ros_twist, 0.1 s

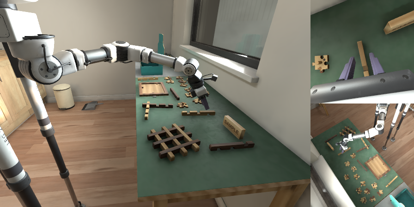R 934 -9 881, 44 -9 -89, -23 -97 -2, 39. Base. Camera 483 -647 1254, 24 86 -45, 96 -26 1

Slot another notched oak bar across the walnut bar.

twist: {linear: {x: -0.010, y: -0.001, z: -0.040}, angular: {x: 0.00, y: 0.00, z: 0.00}}
gripper: {position: 0.039}
cmd_vel: {linear: {x: 0.000, y: 0.000}, angular: {z: 0.00}}
